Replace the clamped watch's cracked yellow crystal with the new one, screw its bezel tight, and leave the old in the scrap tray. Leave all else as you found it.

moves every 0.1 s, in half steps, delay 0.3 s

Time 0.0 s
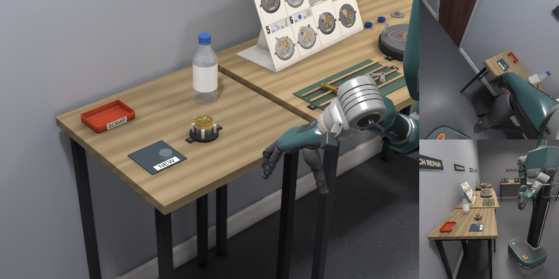C534 R544701520500600500412500547095t515488623i521606624m504606625r487607622l472604602e616701554

hold
B501500505
B503502518
R500500500 B506504536
B509506552
B511506563
B512507568
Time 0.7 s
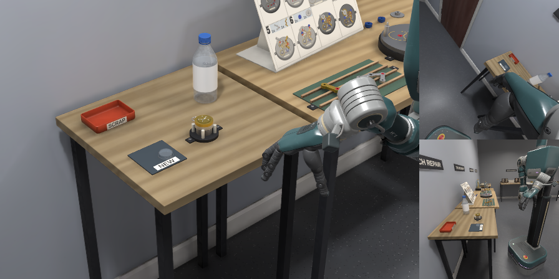C534 R543701518499600500410500544095t515488623i521606624m504606625r487607622l472604602e615701554

B512507568
B510507563
B508505553
B506504538
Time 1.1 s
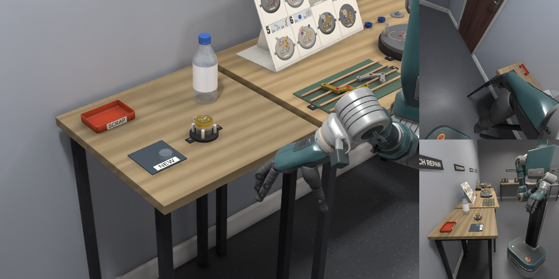C534 R540701503500600500404500527095t515488623i521606624m504606625r487607622l472604602e605701552

B504502520
hold
hold
hold
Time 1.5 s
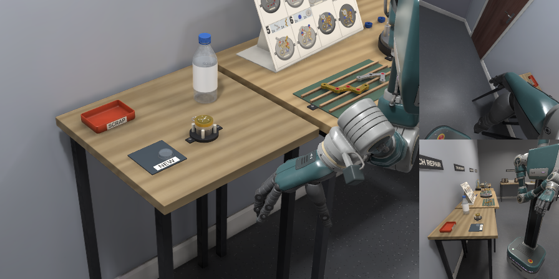C534 R540701492500600500401500513095t515488623i521606624m504606625r487607622l472604602e597701549

hold
hold
hold
hold
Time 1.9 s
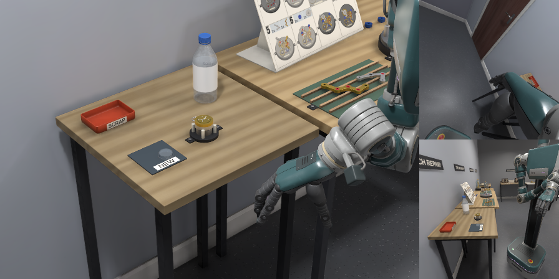C534 R540701492500600500401500513095t515488623i521606624m504606625r487607622l472604602e596701548

Ri501500500r500489501l500498501
Ri502500500m501500500r500458494l502476507
Ri502500500m502500500r502437467l506446496
Rm502500500r503451448l507440468
Rr502479458l505463455
Rl501490466
hold
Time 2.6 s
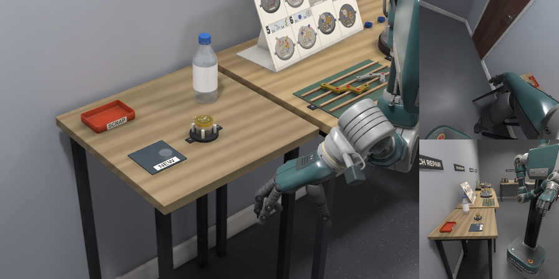C534 R540701492500600500401500513095t515488623i523605624m505606625r488560612l474575609e596701548

Rr500500498l500502495
R500500500r500500498l500501497
R492500502499502504500r500500498l501500498
R483498505499504511500r500500498
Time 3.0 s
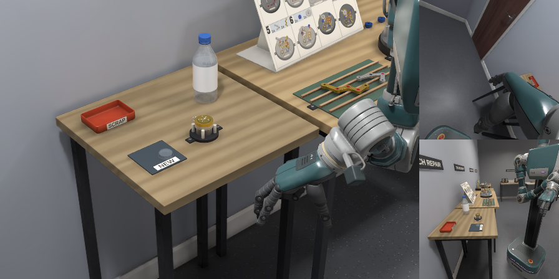C534 R540701492500600500401500513095t515488623i523606624m506606625r490539570l478538564e596701548

R469496509497504518500
R455492511495506526500
R444488516493506533500r500501499e475504543
R435482519491506540500e467504553
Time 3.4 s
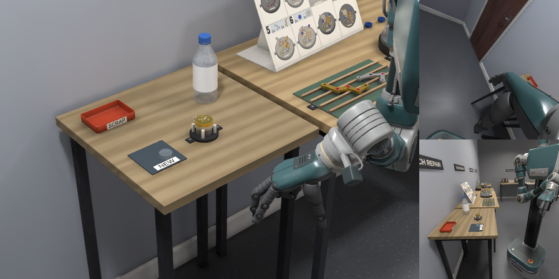C534 R539701492496600499401497514095t515488623i523606624m506606625r490539568l479539560e596701549

R427474521488504547500e465502560
R423464522488502553500e463498567
R421452522487498558500e459492574
R423442522486490560500e455488582
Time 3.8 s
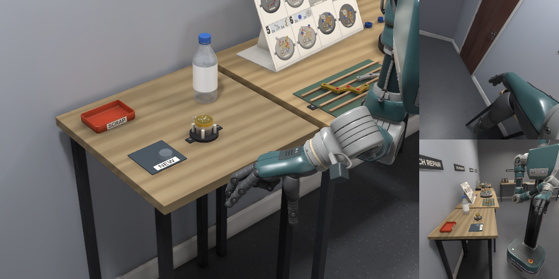C534 R524698496470595494406472520095t515488623i523606624m506606625r490540567l479539560e591702557

R429432520486484562500e454482588
R440426517486476562500e452474595
R453424511490468561500
R467428507496458557500
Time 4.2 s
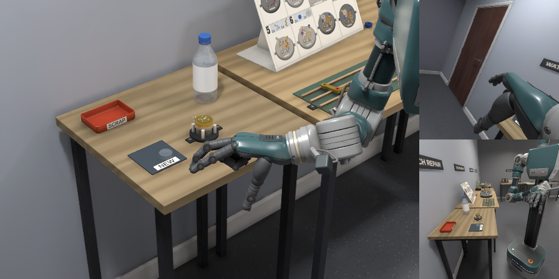C534 R506686500435574484424438521095t515488623i523606624m506606625r490540567l479539560e582701572

R480436504502452551500
R494448502508446543500
R505466503516442535500
R512486511524442524500
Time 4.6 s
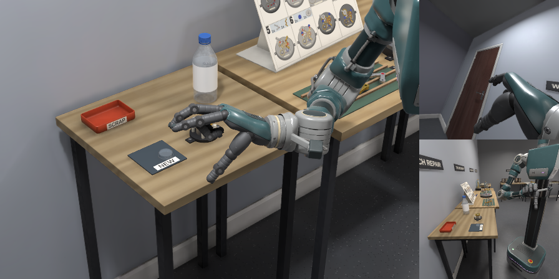C534 R497671502417544465449415512095t515488623i523606624m506606625r490540567l479539560e572694592

R514506521530444512500
R514522535537448498500e488406591
R510536551544454486500e495402585
R505542569547464476500e505404577
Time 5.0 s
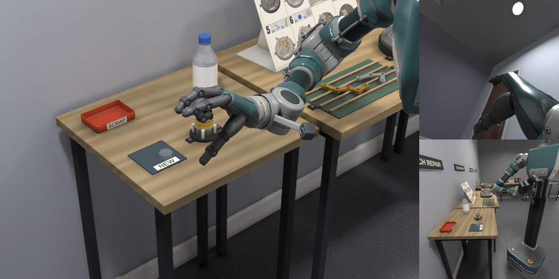C534 R498663503430530435475405483095t515488623i523606624m506606625r490540567l479539560e566680613

R500546587549478467500e513410569
R494542604549492461500
R492534617548504457500
R492524625546514458500e532418547
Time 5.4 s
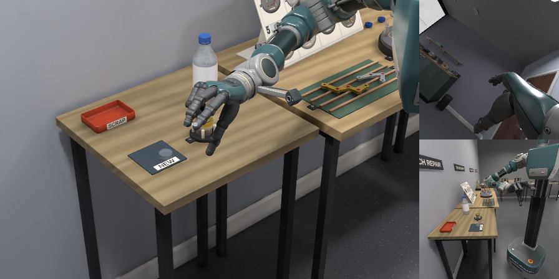C534 R500671515456557431476418447095t515488623i523606624m506606625r490540567l479539560e565661630

R490516632542524459500e536424540
R490508634539534462500e541434534
R494498633536540465500e544440529
R499492627531542468500
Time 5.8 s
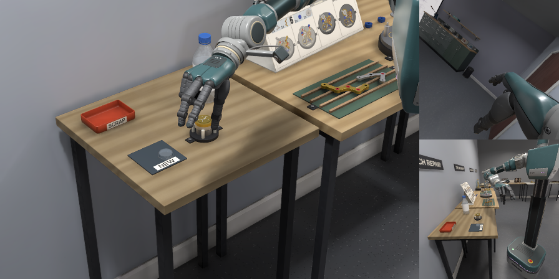C534 R499679541475587457453451427095t515488623i523606624m506606625r490540567l479539560e571644642

R500484616526542474500
R503482605521542479500
R505480592518538484500
R509484574513534488500e529474508
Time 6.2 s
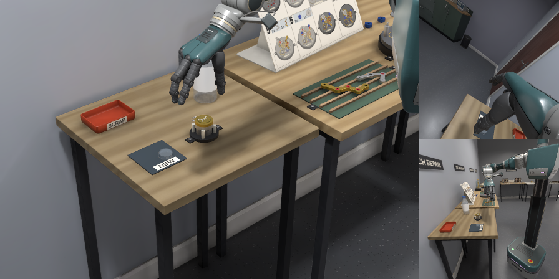C534 R498680570490598484425482437095t515488623i523606624m506606625r490540567l479539560e579631648

R508484558510528493500
R508488541509520493500
R505492526505512496500
R503494512504506499500
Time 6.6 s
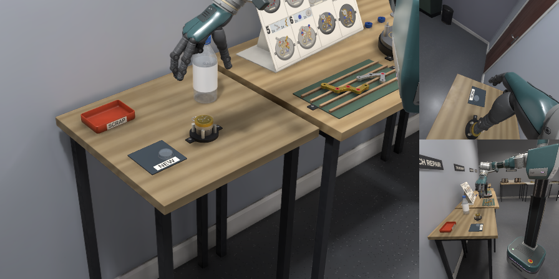C534 R499676589498600496409496458095t515488623i523606624m506606625r490540567l479539560e587626650

R502498501502502499500
hold
hold
hold
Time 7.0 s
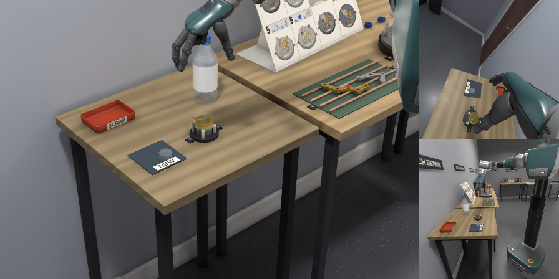C534 R500675594500600500406500466095t515488623i523606624m506606625r490540567l479539560e589624651

hold
hold
R503498495
R505498495
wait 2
R501498498
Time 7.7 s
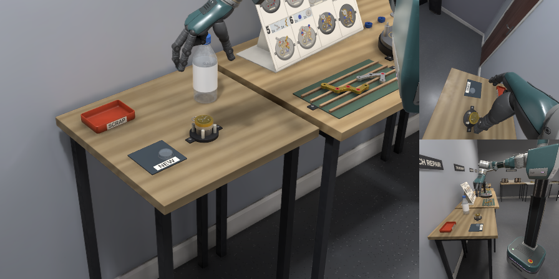C534 R500675594500600500406500466095t515488623i523606624m506606625r490540567l479539560e589624651

R501504498
R501516498e502516501
R501534498e502534501
R501548498e502548501
R501554498e502550499
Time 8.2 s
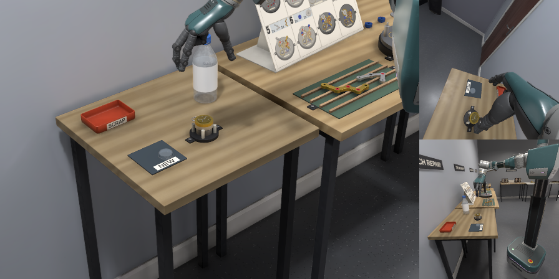C534 R500675594500600500406500465095t515488623i523606624m506606625r490540567l479539560e589624651

R501548498e502544499
R501536498e502534501
R501530498e502534501
R503520497e504532501
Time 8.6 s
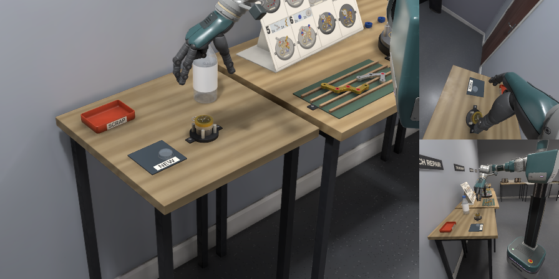C534 R500684594500600500406500465095t515488623i523606624m506606625r490540567l479539560e589633651

hold
hold
hold
hold
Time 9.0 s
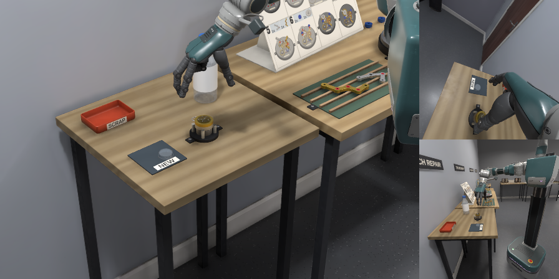C534 R500691594500600500406500466095t515488623i523606624m506606625r490540567l479539560e589640651

hold
R501500510500514500500t500505501i500492501m500495500
R502500522500528500500t500510501i500486501m500489500
R504500536501534502500t500511501i500486500m500488500
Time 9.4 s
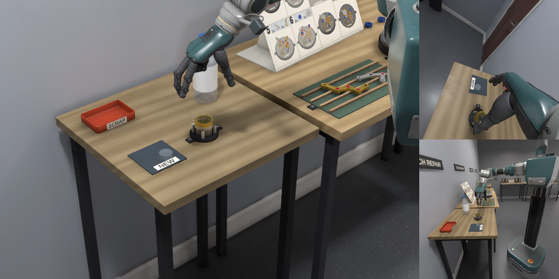C534 R500691594500600500406500466095t515488623i523606624m506606625r490540567l479539560e589640651

R506500542502534501500t500513500i501489500m500488500
R505506548502534499500t500512500i501495500m500488500
R504514545500534500500t500505500i500495500m500495500
R504526534500536500500t500505500m500495500
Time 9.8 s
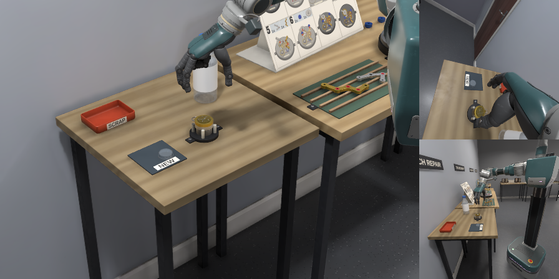C534 R500692600500600500401500484078t515499624i523590625m506595625r490540567l479539560e591640651

R504532522502534499500t500505500m500498500r500500499
R502532508502534501500t500516499i500493500m500493499r500500497l500501498
R502530501502534501500t500502500i500498500m500499500r500500499l500501500
R501526498500534500500t500497500i500501500r500500501
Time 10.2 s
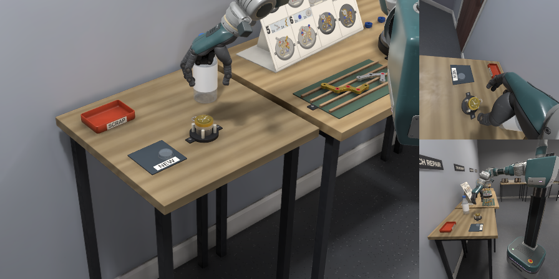C534 R501695608500600499400500509061t515508624i524584625m506585625r490540567l479539560e595640651

R501520498500532500500l500500501
R501510498502520499500
hold
Rt500499500
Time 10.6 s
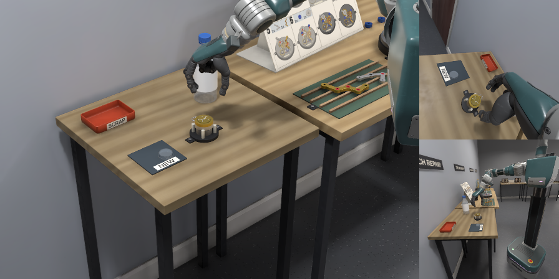C534 R501702609500600499405500533055t515513624i524582625m506583625r490540566l479539560e591643651

R501500498500500500500
R501500498
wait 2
R501504498501514502500
R499508498501530502500
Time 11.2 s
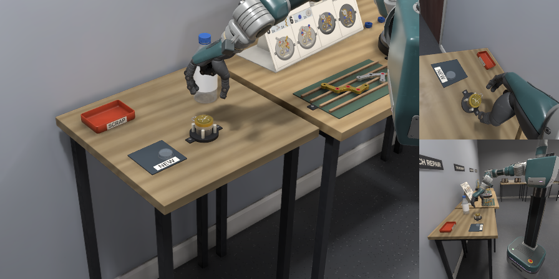C534 R501703609500600500408500538057t515510624i524583625m506584625r490540566l479539560e589644650

R497512497500544500500e460514491
R495514497502552499500e449514488
R493518498502560499500
R495520497502566499500
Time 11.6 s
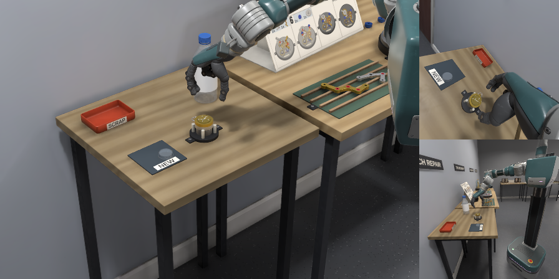C534 R501704609500600500414500551057t515510624i524583625m506584625r490540566l479539560e587645650

R495524497502570499500
R495522497502574501500
R498522499502576501500
R498520499502576501500e444526464
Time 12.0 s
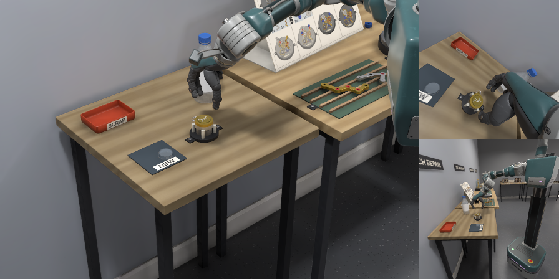C534 R499708609500600500444500583058t515510624i524583625m506584625r490540566l479539560e575650646

R499520498500574500500e448506469
R499516498500570500500e448490471
R499514498502564499500e456480477
R499514498502558501500e463482479
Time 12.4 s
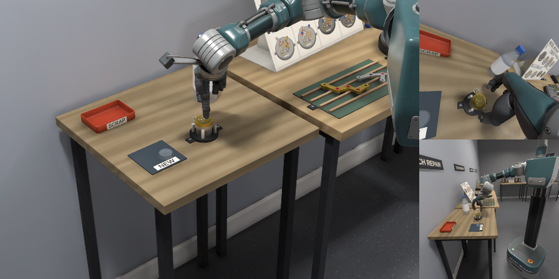C534 R498713610500600500489500599058t515510624i524583625m506584625r490540566l479539560e562657639

R501512498502550501500e472486483
R502510499500540500500e480490487
R502508499500524500500e488490493
R501508498e493494496
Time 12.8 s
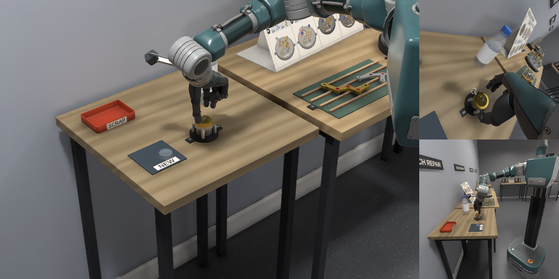C534 R498717610500600500540500592058t515510624i524583625m506584625r490540566l479539560e553654634

R501504498500502500500e495496497
Re498498499
hold
hold
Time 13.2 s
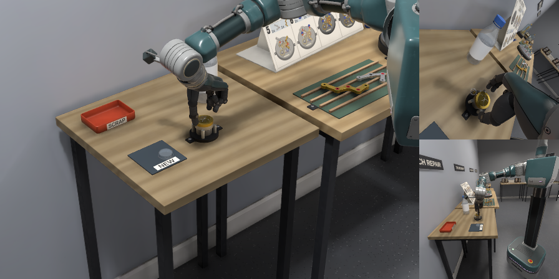C534 R498719609500600500553500585058t515510624i524583625m506584625r490540566l479539560e550652632

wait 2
R502510501
R503520503t500502500i500498500m500498500
R503520503t500506500i500497500m500497500r500500499
R502514499t500502500i500498500m500498500
R501508498
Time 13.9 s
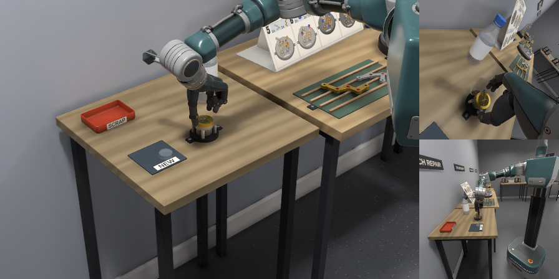C534 R498719610500600500553500585058t515510624i524583625m506584625r490540566l479539560e549652632

R501504498
hold
hold
Rt500502500i500497500m500497500
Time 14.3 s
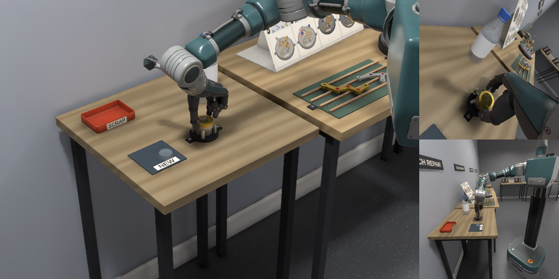C534 R498723610500600500553500585052t515513624i524581625m506581625r490540566l479539560e550654631

Rt500508500i500492500m500491500
Rt500511500i500488500m500488500
Rt500507500i500493500m500493500
Rt501510498i499497499m500497498l500500499
